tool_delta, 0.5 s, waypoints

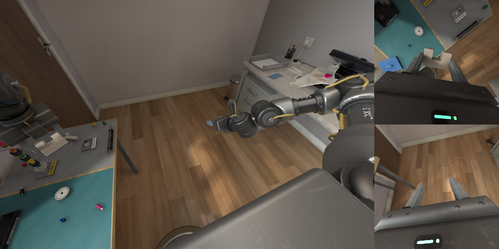R 140 500 495, -32 61 72, 91 0 41, 62. L -429 351 259, -21 97 13, 54 0 84, 63. Base. Head -23 47. Camera 685, 0 73 68, 100 0 0

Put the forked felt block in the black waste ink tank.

R500500501 L500500500500500500492 B658500499
